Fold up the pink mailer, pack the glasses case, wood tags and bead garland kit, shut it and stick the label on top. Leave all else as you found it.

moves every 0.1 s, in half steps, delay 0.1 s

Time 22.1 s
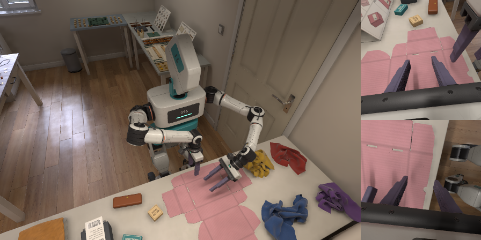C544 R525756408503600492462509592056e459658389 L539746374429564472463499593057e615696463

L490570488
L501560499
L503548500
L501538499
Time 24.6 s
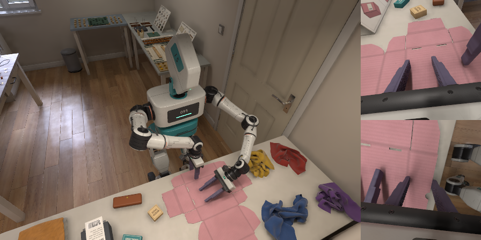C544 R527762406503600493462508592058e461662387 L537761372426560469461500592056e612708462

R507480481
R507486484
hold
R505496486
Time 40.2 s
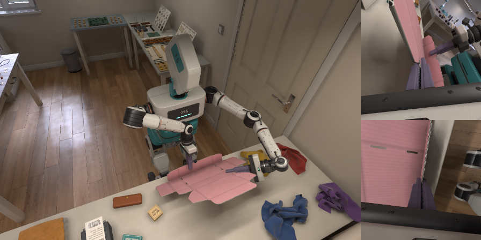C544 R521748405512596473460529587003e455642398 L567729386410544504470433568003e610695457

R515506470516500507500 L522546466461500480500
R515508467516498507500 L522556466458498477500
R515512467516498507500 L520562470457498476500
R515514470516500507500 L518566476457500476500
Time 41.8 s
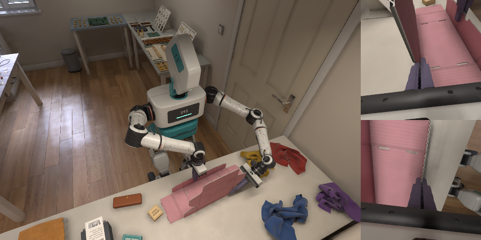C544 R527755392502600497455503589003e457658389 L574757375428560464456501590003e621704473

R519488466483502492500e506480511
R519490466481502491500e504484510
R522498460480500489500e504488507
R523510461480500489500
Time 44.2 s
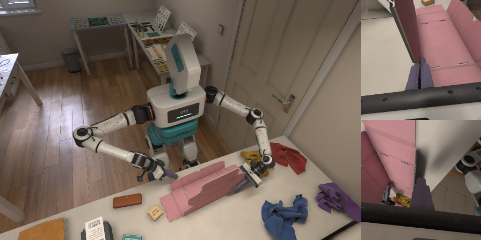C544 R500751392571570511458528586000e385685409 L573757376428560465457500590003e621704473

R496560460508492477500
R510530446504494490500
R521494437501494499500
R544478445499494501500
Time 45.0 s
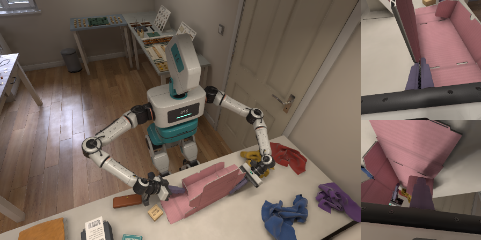C544 R513756376577560522453529583000e398689396 L574757375428560465456500590003e621704474

R538504530500496500500
R525508540
R517510546
R509508531
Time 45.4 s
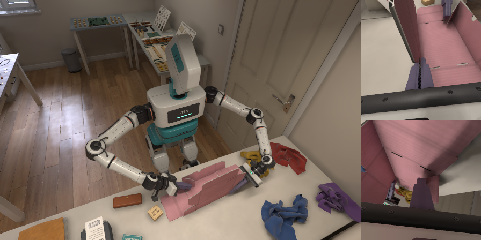C544 R521757385576561523451529582000e404687392 L574757376428560465457500590003e621704473

R502504513
hold
hold
hold
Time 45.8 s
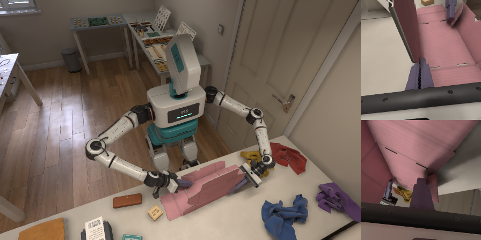C544 R521758387576560523451530582000e404687392 L574757376428560465457500590003e621704473

hold
hold
R500500503
hold
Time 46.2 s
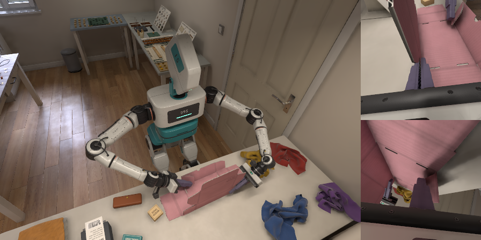C544 R521758387576560523451529582000e404687392 L574757376428560465457500590003e621704473

hold
R498498496
R488492472
R476488447500502500500
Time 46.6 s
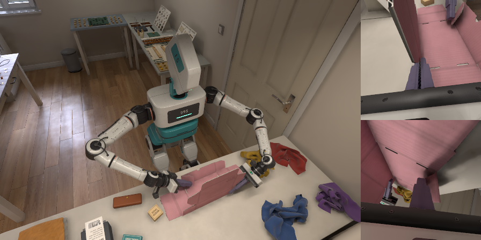C544 R521757386576560524451530582000e404687392 L574757376428560466457500590003e621704473

R465492447
R459498459503504500500
R458502449514506505500
R460506429527508512500e529496481
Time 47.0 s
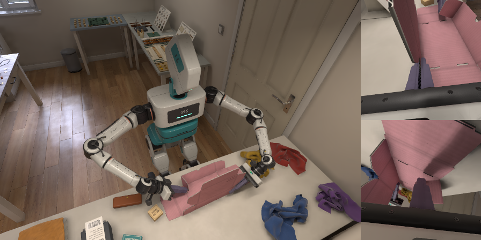C544 R512756373576561524453525585000e400689394 L574757376428560465457500590003e621704473

R465510417533508515500
R470508413530506515500
R477506409521504509500
R491502405510502504500
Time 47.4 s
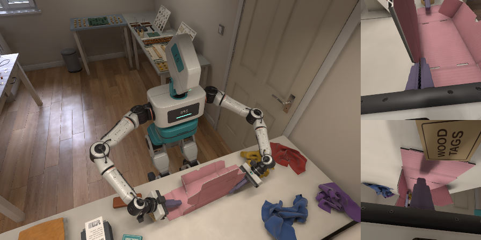C544 R505757357572561533456503590000e409689389 L574757376428560466457500590003e621704473

R519504413503502503500
R546506431
R566504472
R567502511
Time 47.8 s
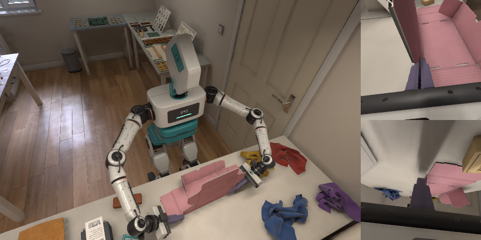C544 R513758341571561535456499590000e432695382 L574757376428560466457500590003e621704473

R532500533497512500500e458472507
R491498544497522500500e404464522 Le501498501
R480496556499528501500
R497496567500532500500
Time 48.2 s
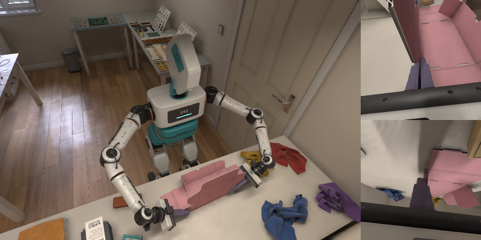C544 R515758349574562526466500594000e423691384 L573757376427560466458500591003e621704473

R523494569501534499500
R550494561501536499500
R568492542501536499500
R573492519501534499500
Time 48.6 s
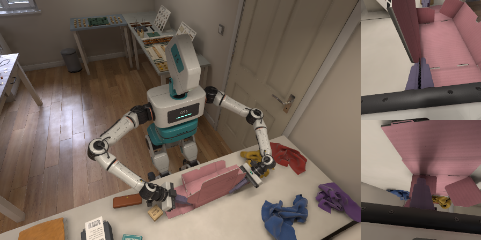C544 R524756363579562503496500600000e410682389 L574757376427560466457500590003e621704473

R565496493500524500500
R553498476500512500500
R536500474
R519500483
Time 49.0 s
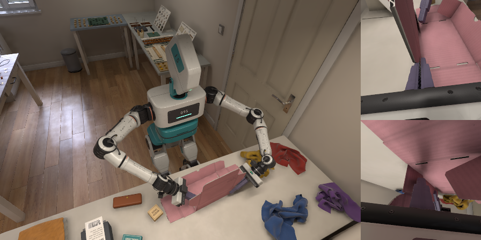C544 R535756360578562494508500600000e420676386 L574757375428560464456500590003e621703473

R496500502
R465500525499498499500
R440502526499488499500e435520521
R421504508500470500500e423552526
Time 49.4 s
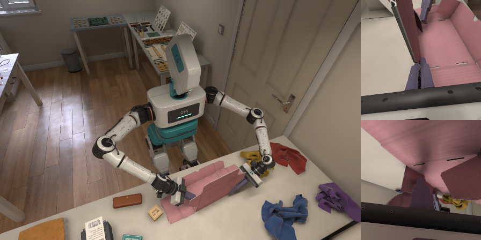C544 R531756362579562495506501600000e418676387 L574757375428560465456500590003e621703473

R416504486487458502500e434556526
R424498478465454502500e452532524
R436490475449456501500
R438488472441456501500
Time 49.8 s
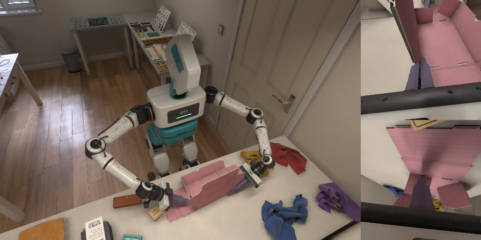C544 R514756360577563507476518596000e405685392 L573757376428560465457500590003e621703473

R437490470438454502500
R436490472439452503500
R436490472442452503500
R437488470442452503500
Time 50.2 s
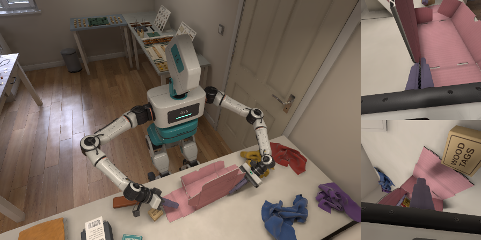C544 R499753353575567504445559559000e395688399 L573757376428560465457500590003e621704473

R437490470441452504500 L501492501
R436490472441452504500e479500519 L501476501499500501500
R443502476449458504500e485496516 L500456503496500504500
R457526481462468505500e492506506 L499446507496500507500
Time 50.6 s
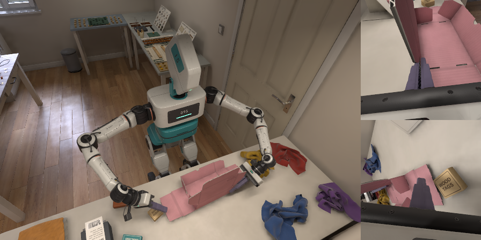C544 R486751347572569501432572514000e391689402 L574754376427559465457500590003e621703474

R476532488477480503500e499510501 L497448509496500507500
R489518495490492502500 L496456510496502507500
L496470507
hold
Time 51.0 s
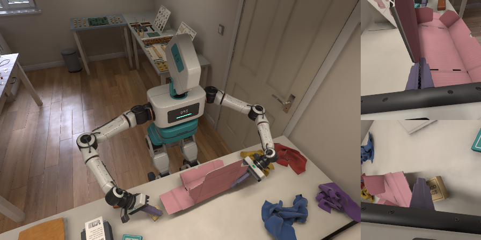C544 R482755345571570499430571494000e390690403 L573744378425555464457500590003e623699477

hold
hold
R529498513 L500500500
R553494526
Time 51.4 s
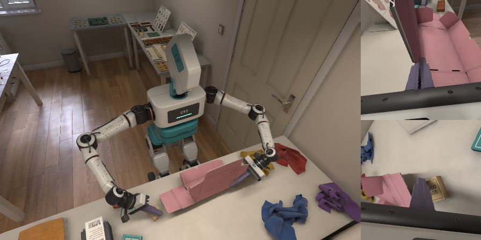C544 R484755346571570499430571495000e390690403 L573743378425555464457500590003e624699477

R543472524
R519452515500500500514 L501504499
R515452519500502497500 L497526492500500497500
R518468528501502496528 L498552487501500496500
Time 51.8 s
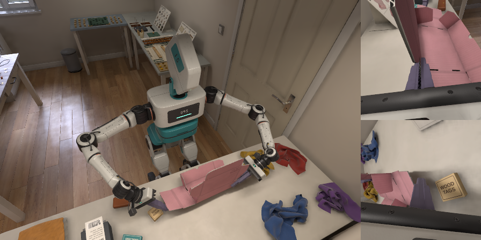C544 R490748350571570499430571495000e390688403 L574744378425556464457500590003e624699477

R521482536503502494500 L498562487503500494500
R521492545503504494540 L501556490501500493500
R522504552501506493536 L501538493501498493500
R525518557500506492527 L503524497
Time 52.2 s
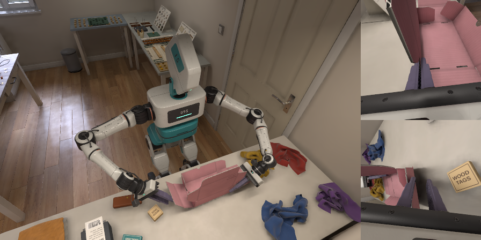C544 R494745358573568497432573498040e387688406 L573756376426559467459500591003e621703473

R531530563500506494500
R534536566503506500508
R528534554503506508500
R518530539505506518526e521484478
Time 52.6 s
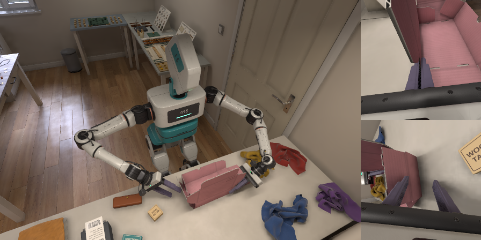C544 R500752371574566494434575502064e385690409 L574757376427560466458500591003e620704473

R509514525506518522500
R502498518508532524500
R498492517509540522500
R499490516509546522500e535492467
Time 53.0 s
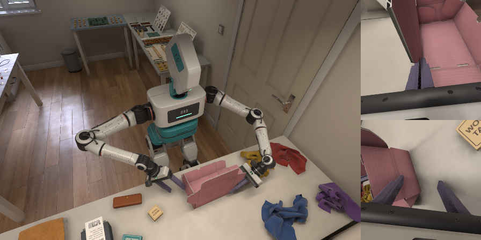C544 R502754377561578485424562518090e389686405 L574757376427560466458500591003e620704473

R500490517512556522500e553500453
R502488521513566521500e572496442
R510486521513574518500
R519484521513578512500
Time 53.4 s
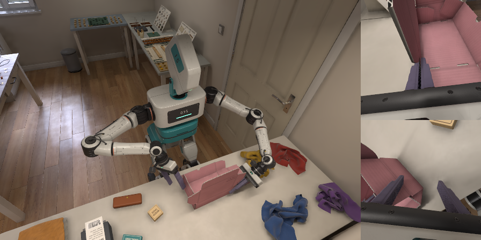C544 R502751381537588471431547555090e400684395 L574757376427559466457500590003e621704473

R527484521512578508500
R532486516510576504500
R532488498504558501500
R533492477500536500500
